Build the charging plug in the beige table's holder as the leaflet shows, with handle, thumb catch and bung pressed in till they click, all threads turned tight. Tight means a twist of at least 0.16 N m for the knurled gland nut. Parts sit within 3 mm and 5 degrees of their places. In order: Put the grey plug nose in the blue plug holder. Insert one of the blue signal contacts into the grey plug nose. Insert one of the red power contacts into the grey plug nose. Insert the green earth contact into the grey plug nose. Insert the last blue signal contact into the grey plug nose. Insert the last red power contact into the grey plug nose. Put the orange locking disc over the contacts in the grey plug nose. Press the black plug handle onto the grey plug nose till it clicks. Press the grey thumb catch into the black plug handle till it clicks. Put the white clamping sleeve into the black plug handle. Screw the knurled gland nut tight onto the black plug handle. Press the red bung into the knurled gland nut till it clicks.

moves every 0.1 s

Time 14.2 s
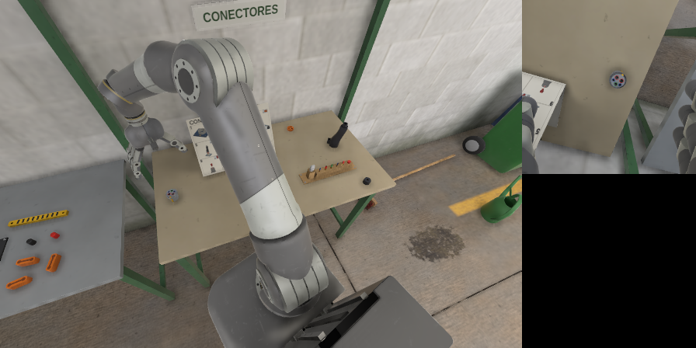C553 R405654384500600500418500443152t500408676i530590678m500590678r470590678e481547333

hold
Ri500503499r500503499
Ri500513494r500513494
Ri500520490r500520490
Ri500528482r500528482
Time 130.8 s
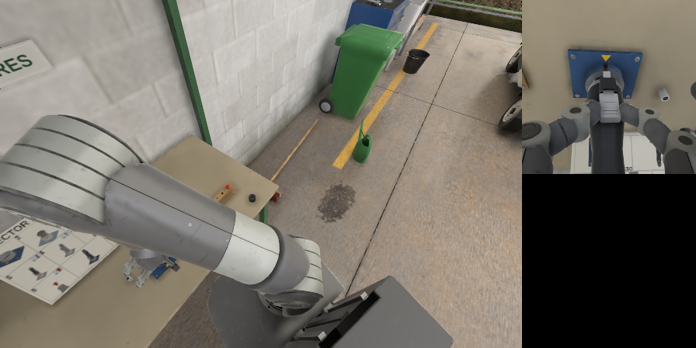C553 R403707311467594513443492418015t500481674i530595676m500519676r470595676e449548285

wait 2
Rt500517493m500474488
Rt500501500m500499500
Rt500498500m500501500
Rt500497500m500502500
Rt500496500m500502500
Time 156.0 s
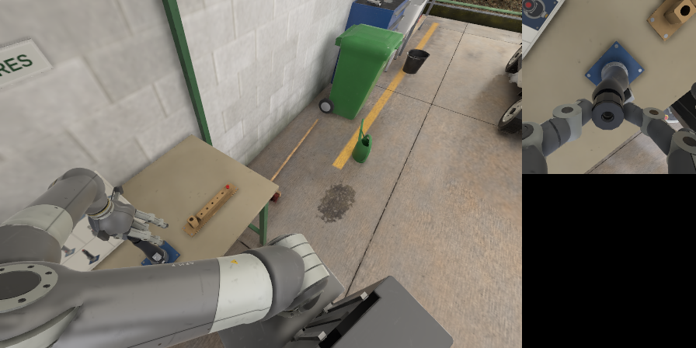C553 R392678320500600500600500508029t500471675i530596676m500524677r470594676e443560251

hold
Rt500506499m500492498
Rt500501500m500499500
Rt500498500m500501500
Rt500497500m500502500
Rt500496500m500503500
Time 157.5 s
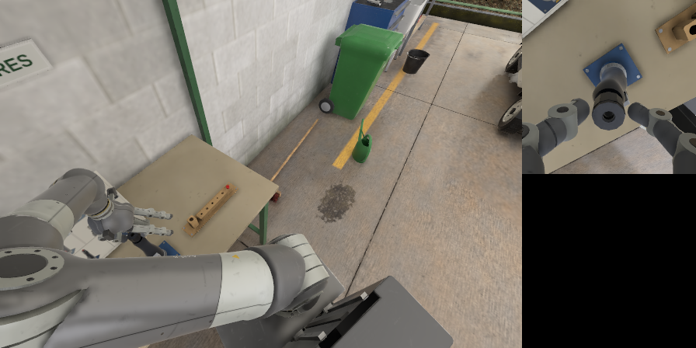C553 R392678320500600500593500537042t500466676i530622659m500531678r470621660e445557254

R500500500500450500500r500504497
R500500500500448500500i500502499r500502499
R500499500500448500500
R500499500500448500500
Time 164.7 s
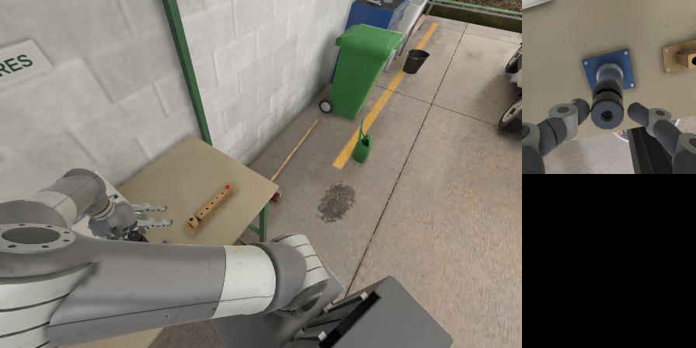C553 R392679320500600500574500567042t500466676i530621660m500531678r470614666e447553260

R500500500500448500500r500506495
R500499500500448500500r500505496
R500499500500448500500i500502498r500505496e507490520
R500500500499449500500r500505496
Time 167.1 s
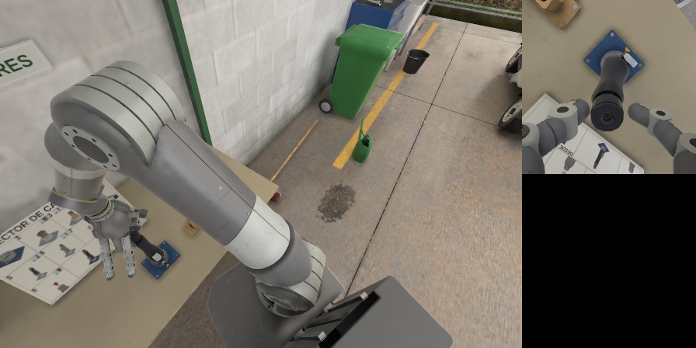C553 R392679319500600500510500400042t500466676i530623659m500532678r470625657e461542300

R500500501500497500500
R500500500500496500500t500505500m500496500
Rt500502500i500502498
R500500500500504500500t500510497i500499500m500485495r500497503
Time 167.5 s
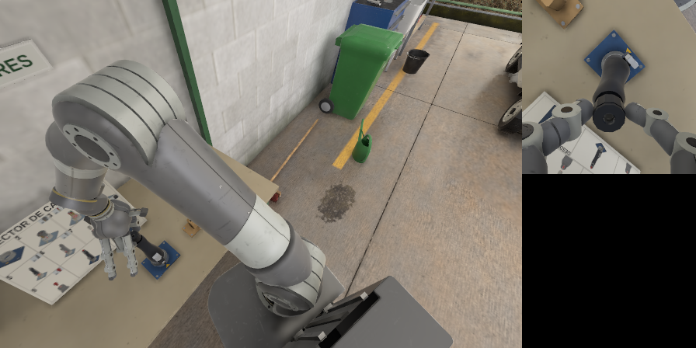C553 R392679320500600500513500401034t500471676i530622659m500528678r470625657e461542300

R500500500500517500500t500518494i500496503m500474490r500493506
R500500500500531500500t500519493i500493506m500472489r500493506
R500499500500543500500t500518494i500494505m500475491r500492506
R500499499500550500500t500516495i500495503m500477492r500492506
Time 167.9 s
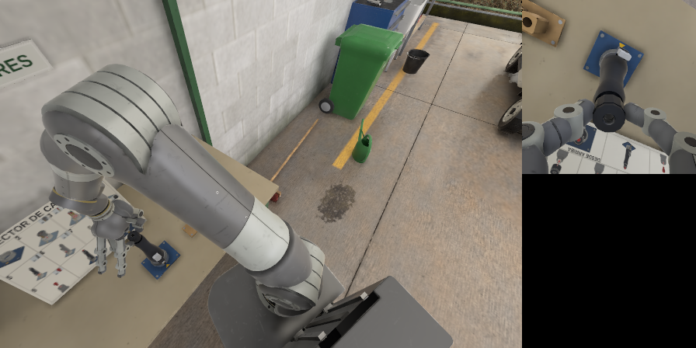C553 R392679319501600500469500405029t500473675i530614666m500525677r470618663e460542297

R500499500500552500500t500514496i500495503m500479493r500492506
R500500500500552500500t500513496i500497502m500480494r500492505e494501481
R500500500501552500500t500512496m500482494r500492505
R500500500501552500500t500510497i500503498m500484495r500493505
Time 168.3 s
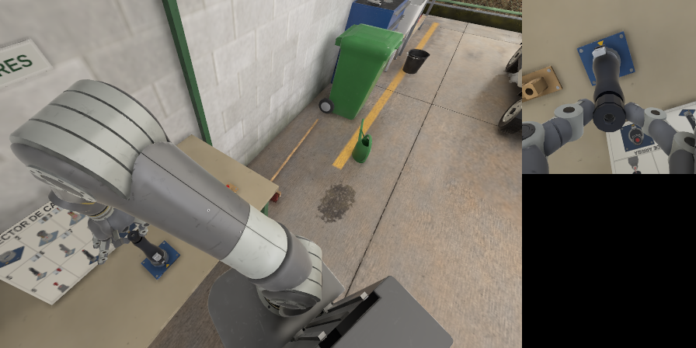C553 R392679319500600500410500457029t500473675i530605672m500525677r470607670e457542290

R500500501500553500500t500509497m500485495r500492505
R501500501500553500500m500486496r500495503
R501500500500552500500t500508497m500487496r500501499
R500500500500552500500t500508498r500501499
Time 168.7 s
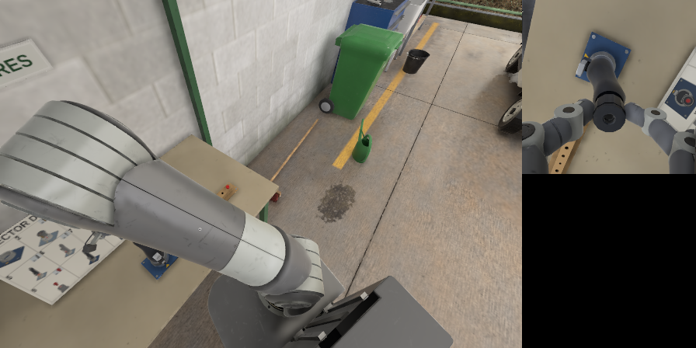C553 R392679320500600500407500537030t500473675i530605672m500526677r470602674e455543283

R500500500500552500500r500499500e492506480
R500500500500552500500
R501500500500552500500r500497501
R501500501500552500500r500496502
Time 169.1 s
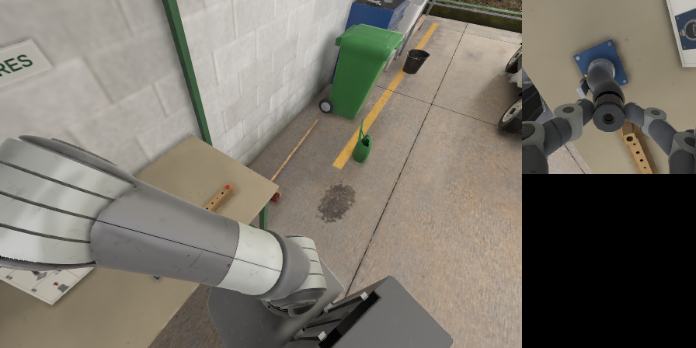C553 R392679320500600500463500593030t500472676i530605673m500525677r470600674e452546274

R501500500500552499500e491510478
R500500500500552500500m500488497r500496502
R500501500500552500500t500508498m500489497
R501501500500552500500
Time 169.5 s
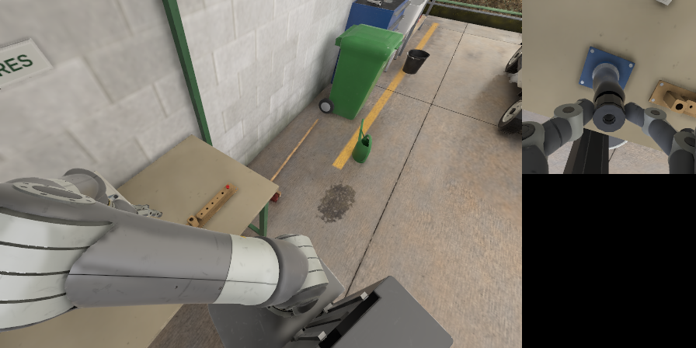C553 R392679320500600500542500591030t500472676i530605673m500526677r470596676e448550265

R501500500500552500500t500507498e491515475
R501500500500552500500m500490497r500499500
R500501500500552500500
R500501500500543500500
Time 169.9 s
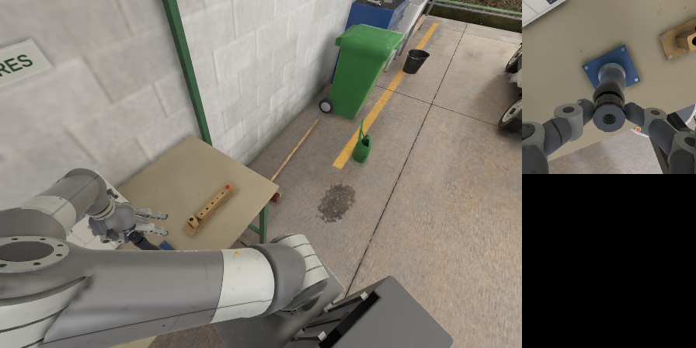C553 R392679320500600500595500531030t500472676i530605673m500526677r470595676e444557255

R500500500500522500500
R501500500500506499500
hold
hold
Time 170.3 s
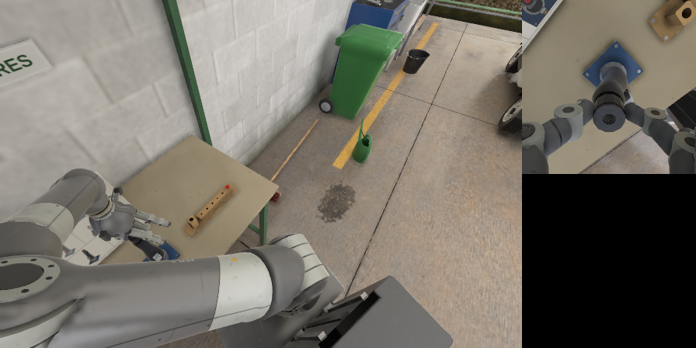C553 R392679320500600500599500512030t500472676i530605673m500526677r470595676e443560252

Rt500506498m500491497
Rt500503499i500502499m500496499
Rt500499500i500501500m500501500
Rt500498500m500501500
Rt500497500m500503500
Rt500496500m500504500
Rt500496500i500502499r500502499
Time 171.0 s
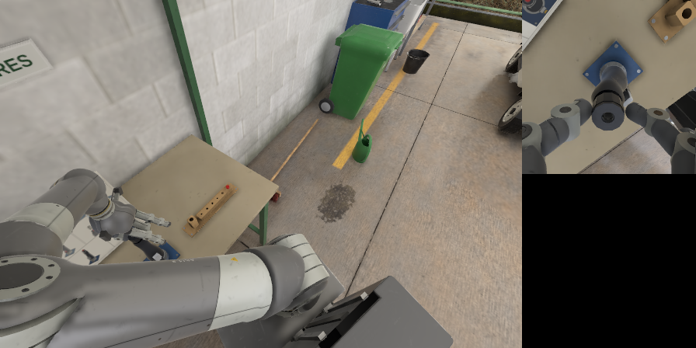C553 R392679320500600500599500512038t500468676i530604673m500530678r470595676e443560252

R500500500m500502500
hold
R500500500500492501500i500508494r500513493
R500500500500479501500i500509493m500501500r500520489
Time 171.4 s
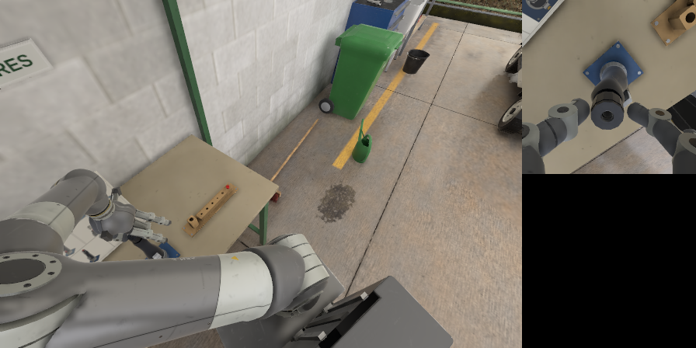C553 R392679320500600500598500522041t500466676i530609670m500531678r470602673e444559253

R501499501500465500500i500510493r500520488
R500500501500454500500i500513490r500515489
R499500500500449500500i500510492r500507494
R500499500500448500500i500507494e508487520
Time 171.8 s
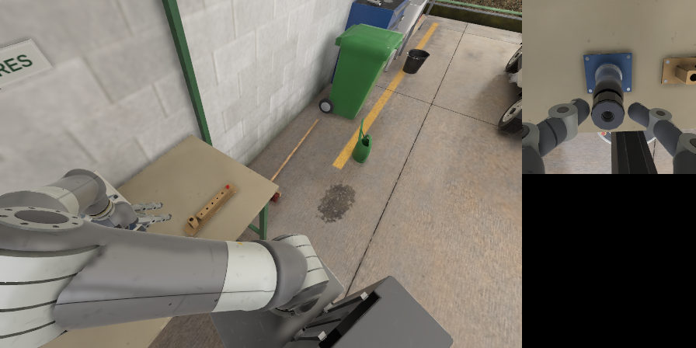C553 R392679320500600500559500581042t500466676i530622660m500532678r470617664e447552261

R500499500500448500500r500504497
R500500500500449500500
R500500500500449500500r500505496
R500500500500448500500r500505496
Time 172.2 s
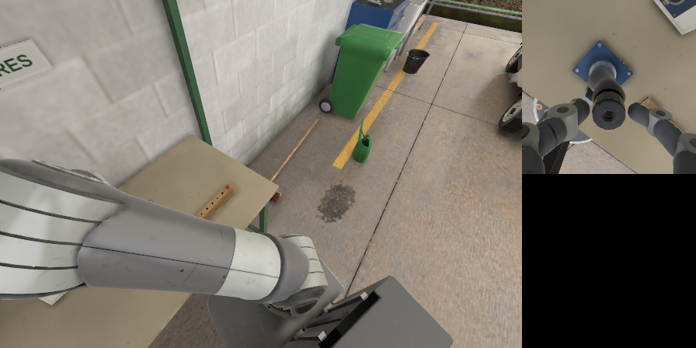C553 R392679320500600500482500598042t500466676i530624657m500532678r470621661e451547271

R500499500499448500500r500505496
R500499500499448500500
R501500500500449500500e506495515
R501500500500449500500
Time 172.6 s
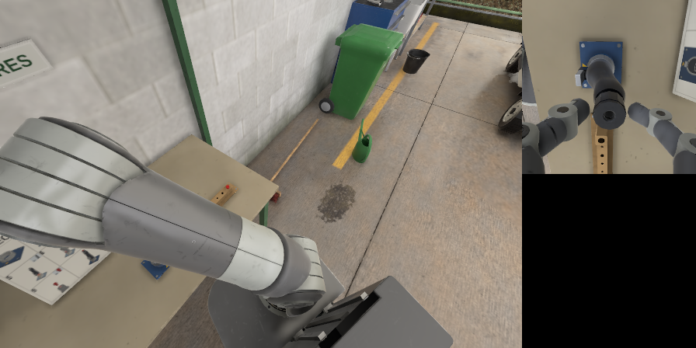C553 R392679319500600500417500555042t500466676i530624657m500532678r470624657e454544279

R500500499500448500500
R500500500500448500500
R501500500500449500500
R501500500500449500500
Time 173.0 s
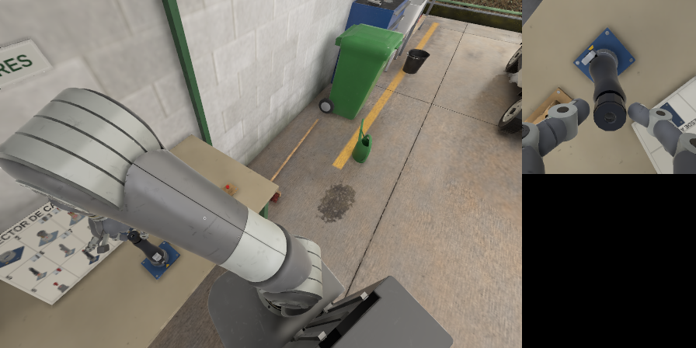C553 R392679319500600500403500477042t500466676i530624657m500532678r470625657e457542288

R501500500500448500500e504499514
R500500500500448500500
R500500500500448500500
R500499501500449500500
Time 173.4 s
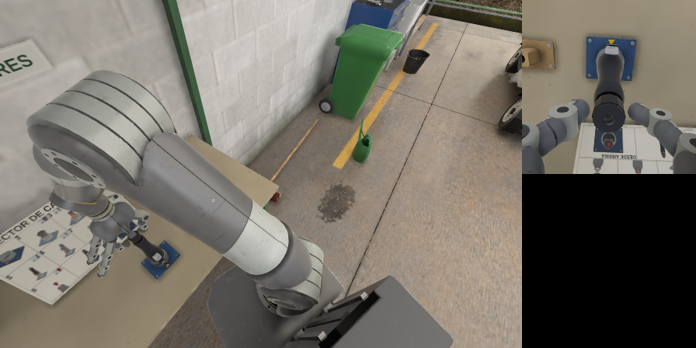C553 R392679319500600500450500413042t500466676i530624657m500532678r470625657e459542294

R501499501499449500500
R501500500500448499500
R500500500500462500500e502501508
R499500500500484500500
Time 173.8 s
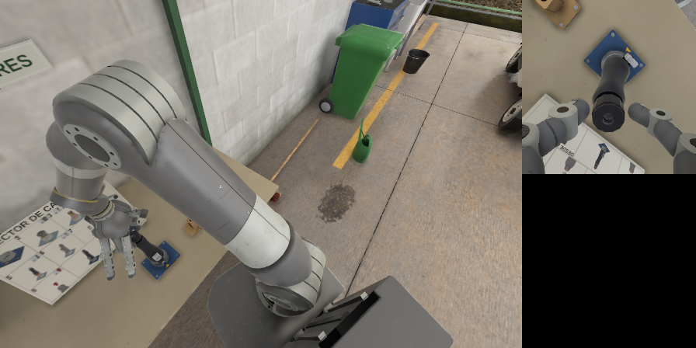C553 R392679320500600500512500401042t500466676i530624657m500532678r470625657e461542300

hold
hold
R501500500t500501500
R501500499500499500500t500505500m500496500
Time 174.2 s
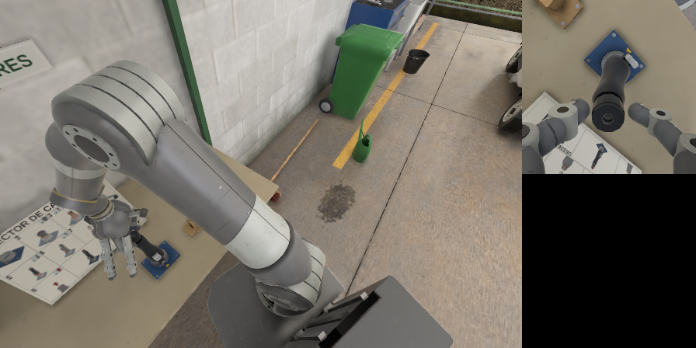C553 R392679319500600500513500401042t500467676i530624657m500532678r470625657e461542300

R500500499500497500500
Rt500505500m500496500
R500500500500502500500t500503499m500496499
R500500500500514500500t500511497i500497502m500483495r500496503
